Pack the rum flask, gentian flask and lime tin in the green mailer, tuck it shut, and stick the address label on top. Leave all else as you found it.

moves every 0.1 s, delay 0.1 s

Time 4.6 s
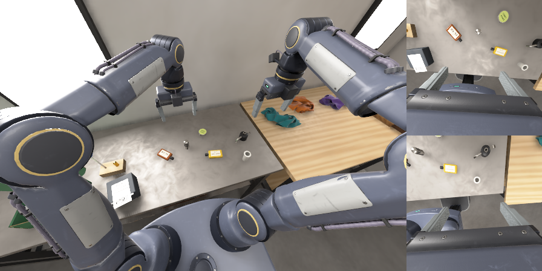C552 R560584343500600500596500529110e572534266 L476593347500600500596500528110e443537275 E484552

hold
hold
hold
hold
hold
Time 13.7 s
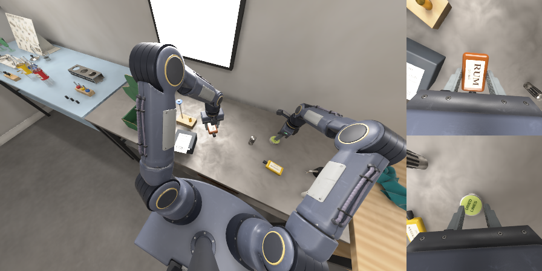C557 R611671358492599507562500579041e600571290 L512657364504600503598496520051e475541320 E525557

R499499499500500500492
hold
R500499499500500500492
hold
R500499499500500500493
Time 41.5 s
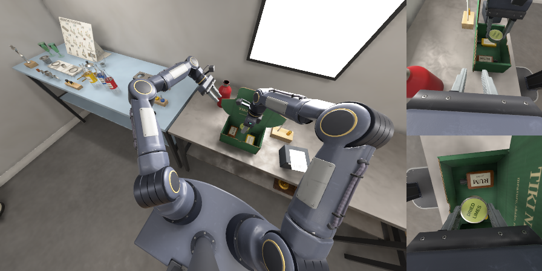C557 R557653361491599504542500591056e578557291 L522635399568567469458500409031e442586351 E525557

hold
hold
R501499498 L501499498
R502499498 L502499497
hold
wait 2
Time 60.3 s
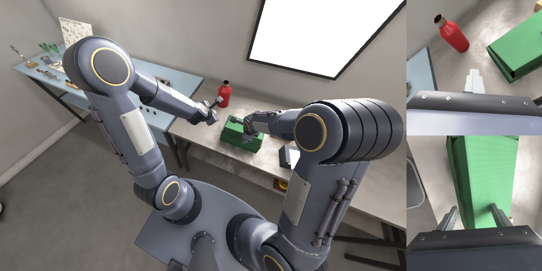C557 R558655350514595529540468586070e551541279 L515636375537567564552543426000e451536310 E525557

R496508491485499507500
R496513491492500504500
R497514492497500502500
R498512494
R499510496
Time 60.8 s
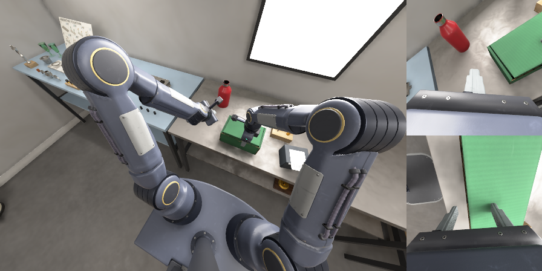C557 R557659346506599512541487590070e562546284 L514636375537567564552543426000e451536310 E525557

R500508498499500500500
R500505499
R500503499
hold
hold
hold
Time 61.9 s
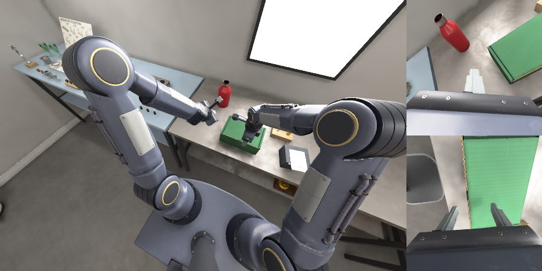C557 R557654345506599515540484590070e563543281 L514636375537567564552543426000e451536310 E525557

R505492484513498498500
R503496488508498499500
hold
hold
hold
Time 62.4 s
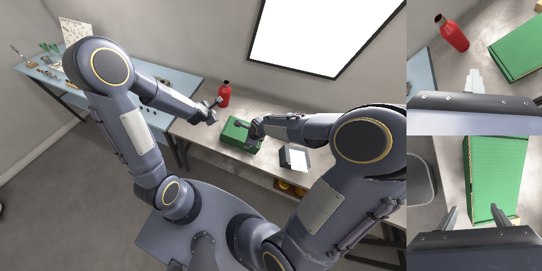C557 R559652340508596528537471588070e561537272 L514636375537567564552543426000e451536310 E525557

B499500499
B492500490
B478499473
B464499454
B454499443
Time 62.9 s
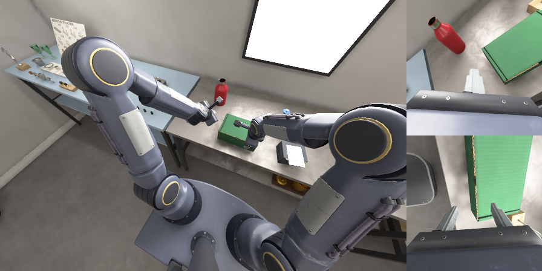C558 R558652339508596528537471588070e561537273 L514636374537568564552542426000e450536309 E525557

B450500437
B454499442
B463499452
R501501502 B475499469
hold
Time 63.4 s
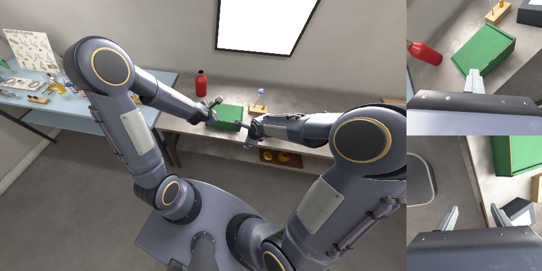C557 R559652341508596528537471588070e561537275 L515636375536567564552543426000e451536312 E525557

hold
hold
hold
hold
R513500501503499500497 L494499510499505502500
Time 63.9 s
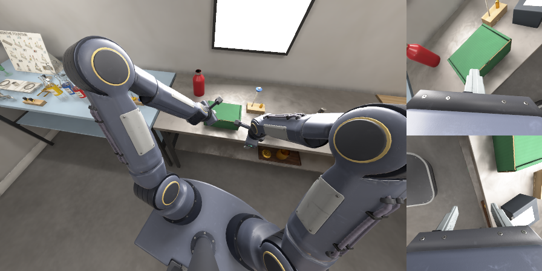C557 R559652340508596528537471588070e561537272 L514636375537567564552543426000e451536310 E525557

R527502507506498500500 L488500524498511504500
R541504513511495500500 L486500532497517505500
R548504516516492500493 L486499532496522504500
R550503516520490499500 L489499529494522504500
R548502515522490499493 L494500526492519505500
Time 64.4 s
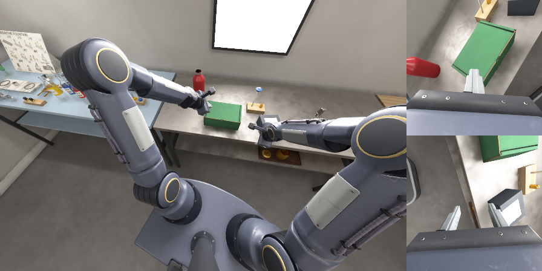C557 R576654346505589545529455585060e572539272 L508636388547573549527541413000e448538313 E525557

R545501514524490500500 L501500523489515509500
R542500512526491500493 L505501520486512514500
R534499507525494500500 L509501516486511519500
R523497502522498499493e523517504 L510501514487512522500
R514493499520503495500e506512511 L511500513490512519500
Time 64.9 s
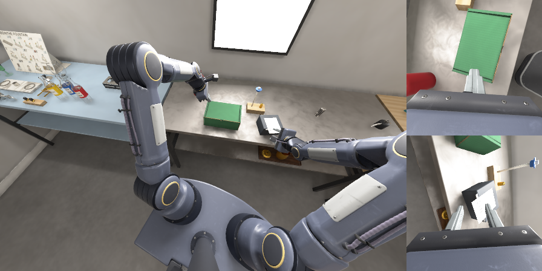C557 R597654352497562578517423562040e594547270 L510637400537591519496522403000e461543324 E525557

R509491496519506490496 L511500512492511514500
R506488494518507487500 L506500506495506507500
R507487493517507486500 L502500501
R507487492516506487500
R505488493513504490500
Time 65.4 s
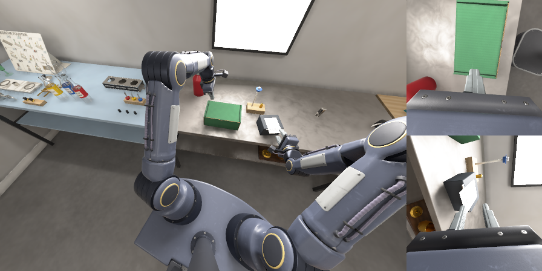C557 R602649350515531594504405531035e594554279 L513637404522597506481510402000e475551332 E525557

R503492495508502494500
hold
hold
hold
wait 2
R499499501
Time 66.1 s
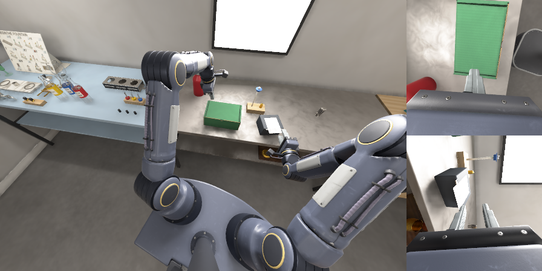C557 R603647349518523595499403524035e594556281 L514637404522597506481511402000e474551332 E525557

hold
hold
hold
R500510502
R501520506
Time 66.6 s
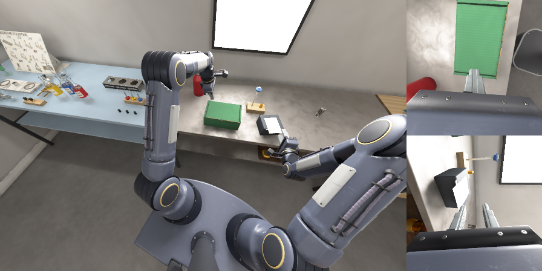C557 R603647349518523596499403524035e594556281 L514637404522597506481511402000e474551332 E525557

R502528511
R503528515500500501500
R503523520
R504513524
R504506522
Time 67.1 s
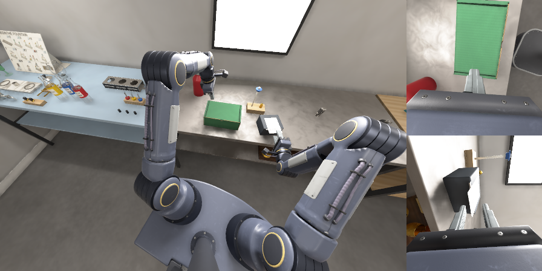C557 R604660357518523596500403524035e596568290 L514637404522597506481511402000e474551332 E525557

R503503516
R501501508
hold
hold
R500499499500499500493
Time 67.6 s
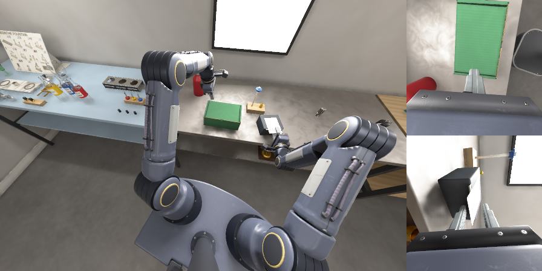C557 R605661364518524595500403524035e595571293 L514637404522597506481511402000e474551332 E525557

hold
hold
R500499499500501500493
hold
R499499499500500500493
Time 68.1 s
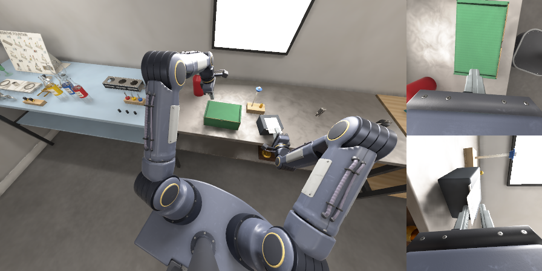C557 R605661364518524595500403524023e595571293 L514637404522597506481511402000e474551332 E525557

hold
R500499499500500500494
hold
R499499499500500499497
hold
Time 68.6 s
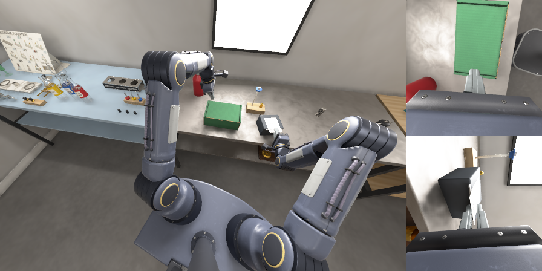C557 R605661364518524595500403524003e595570293 L514637404522597506481511402000e474551332 E525557

R500500499500500500497
hold
hold
R501485500
R501469502 L500499499
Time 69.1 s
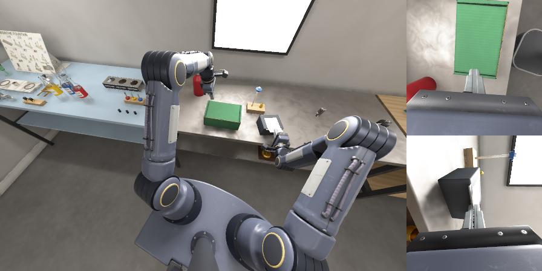C557 R605660364518524595499403525000e594569292 L514637404522597506481510402000e474551332 E525557

R499457505499498501500
R493454507498494501500
R483461511499487503500
R473470515500480505500
R465482519502475506500
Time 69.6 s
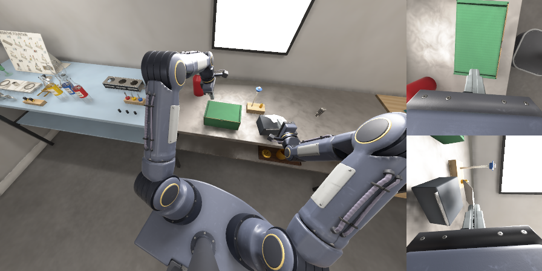C557 R601641368504526596499403526000e592555282 L514637404522597506481511402000e475551332 E525557

R458489521504473505500
R450496526504471502500
R446498531503469497500
R446500533501469491500
R448501532499470486500
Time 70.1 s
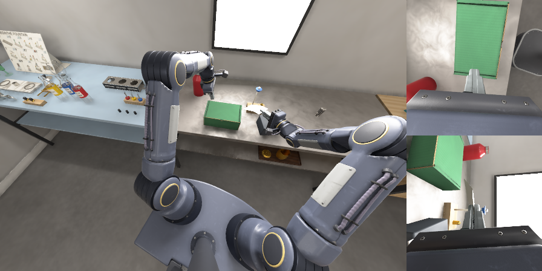C557 R577638382457522587489402519000e596560284 L514637404522597506481511402000e474551332 E525557

R446499531497470486500
R445498528496471489500
R444498522495473496500
R447500516496475502500
R461505509498480506500
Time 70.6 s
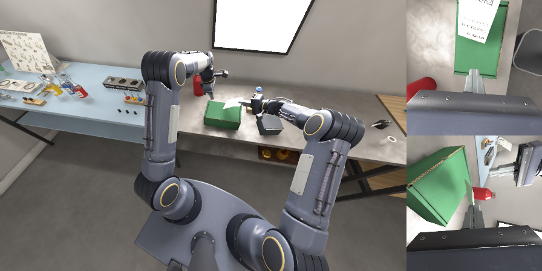C557 R549637397424536554465407512000e582571299 L514637404522597506481511402000e475551331 E525557

R475509504500485507500
R490506500501492505500
hold
R500498498
hold
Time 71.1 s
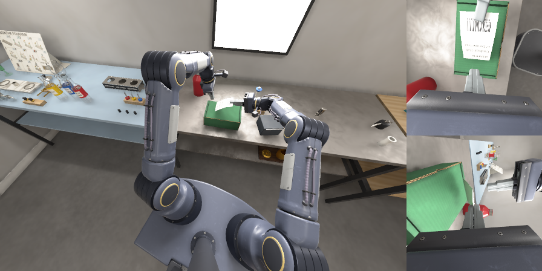C557 R540640399413530538470405506000e578586307 L514637404522597506481511402000e474550331 E525557

hold
hold
R501499498
hold
R501499498
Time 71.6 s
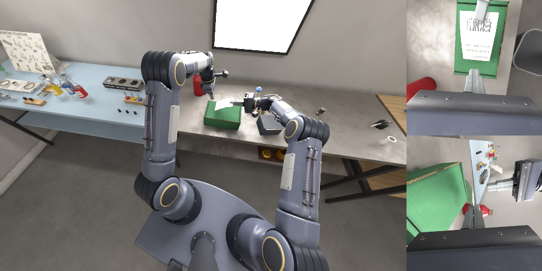C557 R540640399413530538470405506000e579586307 L514637404522597506481511402000e474551331 E525557

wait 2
R499507499 L508506497
R498515499501500499500 L515514496
R500521499500500498500 L522521495500501500500
R502520499500500496500 L523523495
R504520498498500492500 L524524494
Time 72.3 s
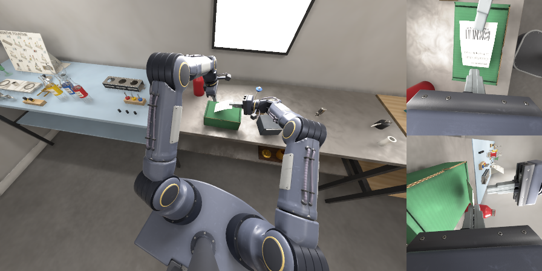C557 R540645399413531539469405506000e578589308 L519643403522597506481510402000e478553333 E525557

R504519497498500488500 L523523494
R505518497498500486500 L520522495
R504517498497500486500 L517522496
R503509499498500491500 L509519498
L503515498
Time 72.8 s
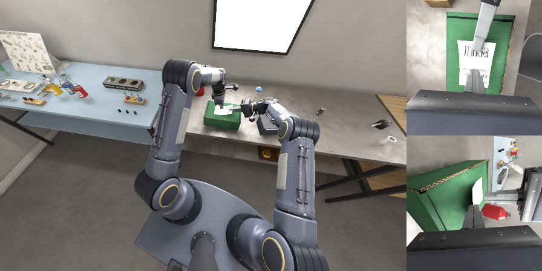C557 R542656398421549537451414510000e574588309 L530655401522597506480510402000e485559336 E525557

L500508499
hold
L500499499
hold
hold
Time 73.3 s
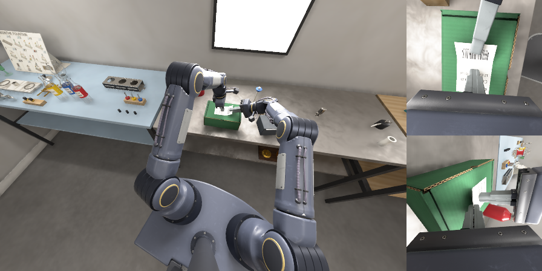C557 R542657398423552537448415510000e573588309 L531659401522597506480510402000e486561338 E525557

hold
R500500498
R499500498
hold
R499499498
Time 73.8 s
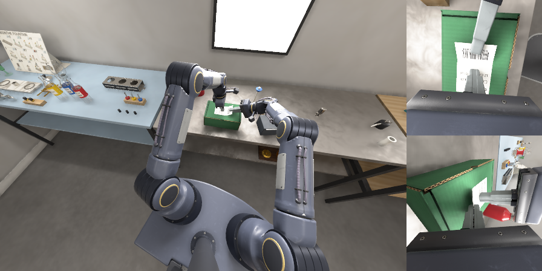C557 R542657398423551537448415510000e573588309 L531659401522597506480510402000e486561338 E525557

hold
hold
L500501499
hold
L500502499
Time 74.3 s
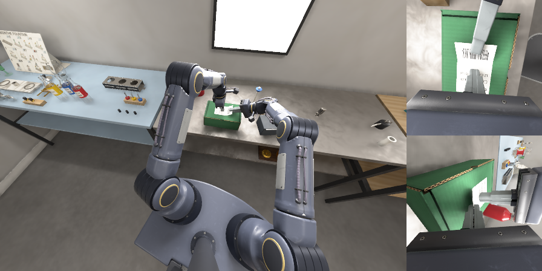C557 R542657398423552537448415510000e573588309 L531659401522597506480510402000e486561338 E525557

hold
L500503499
hold
hold
R499499498499500500512
hold
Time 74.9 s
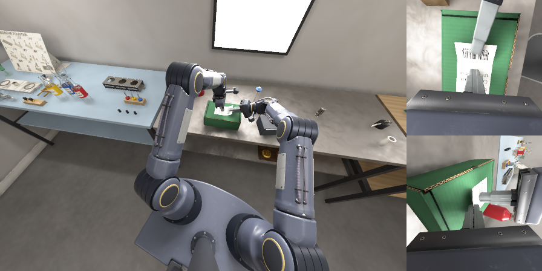C557 R542657399423552537448415509000e573588310 L531660401522597506480511402000e486561338 E525557

hold
hold
hold
L501502499
R500498498
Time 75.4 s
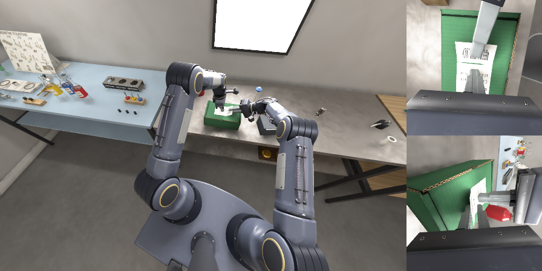C557 R542657398423552537448415510012e573588310 L531660401522597506480510402000e486561338 E525557

R499496499
R502495499 L501503499
R508497498
R518496496
R527493494
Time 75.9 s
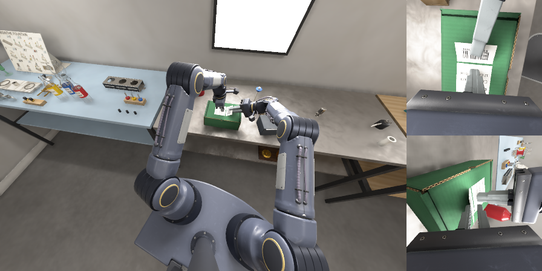C557 R543656398423552537448415510012e573587309 L531660401522597506481511402000e486561338 E525557

R531482493
R529469494
R524462495
R518468496
R511480497
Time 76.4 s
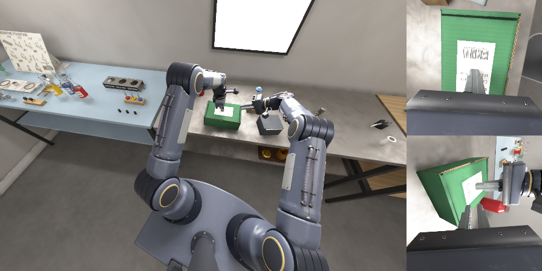C557 R557644396423552537448415510012e579582306 L531660401522597506481510402000e486561338 E525557

hold
hold
hold
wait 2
R500499500
hold
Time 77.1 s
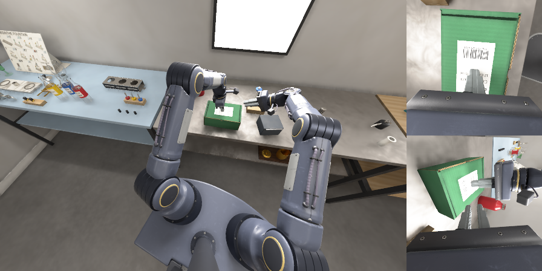C557 R560640395423552537448415510012e580580305 L531660401522597506481510402000e486561338 E525557

hold
hold
R503492498500500500512 L504496498
R506484497500500500528 L509490497
R509477497 L520489495
R509475496501500500531 L526494493
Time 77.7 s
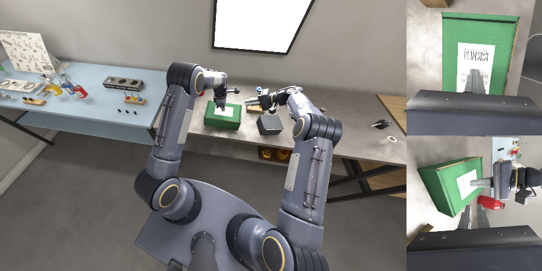C557 R561637395423552537448415510019e581579304 L533658400522597506481510402000e487561337 E525557

R508478496 L522502494
R506482497 L513508497
R503491498 L504510499
L501508499
R500499499 L500504499
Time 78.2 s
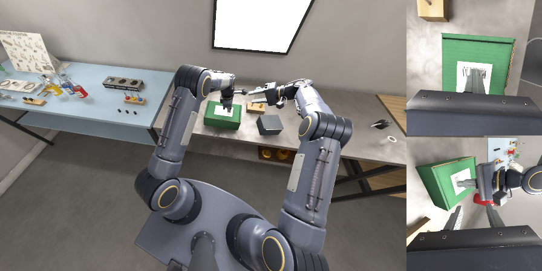C557 R565627394423552537448415510050e582575302 L541660399522597506480510402000e492563337 E525557

L499503499
L496497500
L490491501
L478490503
L468493505
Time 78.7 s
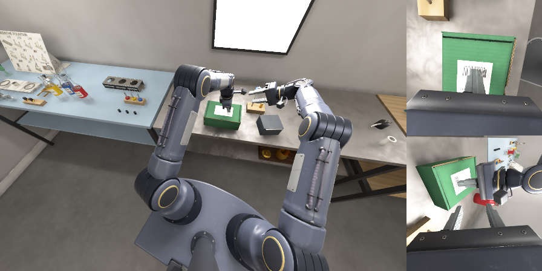C557 R565627394423552537448415510050e582576302 L540659399522597506480510402000e491562337 E525557

L462497506
L466499506
L476503504
L487507501
L495509499
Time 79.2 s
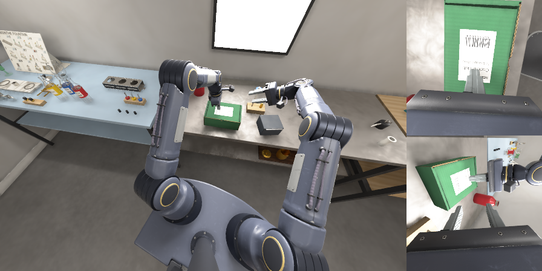C557 R565627394423552537448415510050e582575302 L524658402523597506480511403000e481559338 E525557

L499509499
L500505499
L500502499
L500493499
L499481499500500500510e502492494
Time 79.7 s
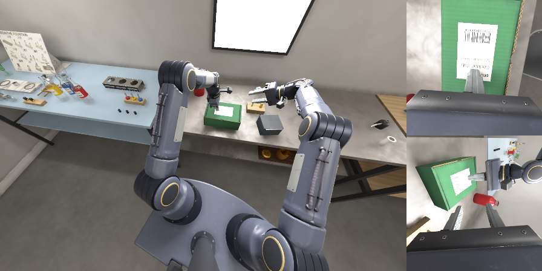C557 R565627395423552537448415510050e582576302 L523660403523597506480511403000e481560339 E525557

L493464498500500500509
R499498497500500500500 L486456496500500500526
L474456495
L466461494500500500540
L462465494500500500540
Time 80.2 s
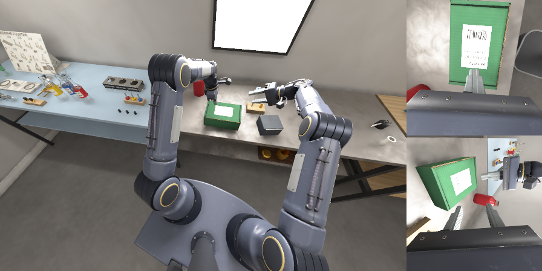C557 R565627394423552537448415510050e582575302 L517644402523597506481511403000e476552333 E525557

L465469495500501500540
L472475495500500501540
L480481496500500501527
L490489497
hold
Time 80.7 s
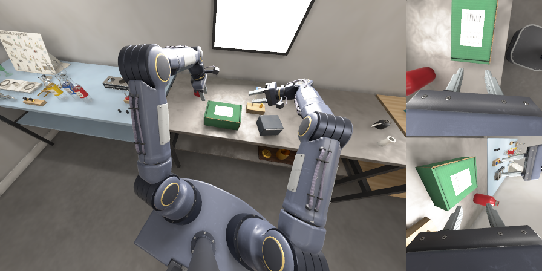C557 R565627394423552537448415510050e582576302 L501629399522597506480511403050e465544325 E525557

hold
hold
hold
hold
hold
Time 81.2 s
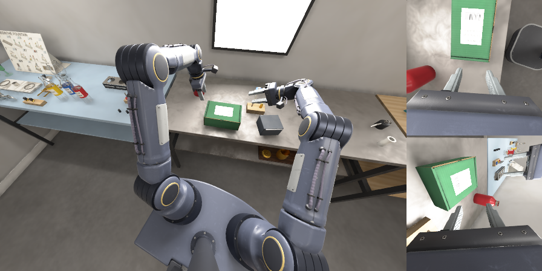C557 R565628394423552537448415510050e582576302 L500629399522597506480511403050e465544325 E525557

hold
hold
hold
hold
hold
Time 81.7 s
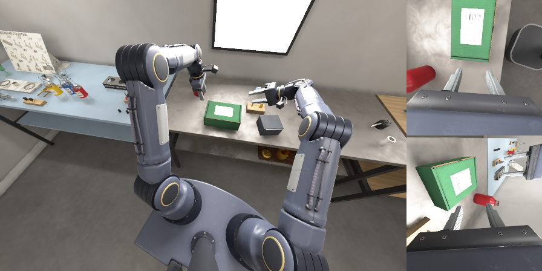C557 R565628394423552537448415510050e582576302 L500629399522597506480511403050e465544325 E525557

done
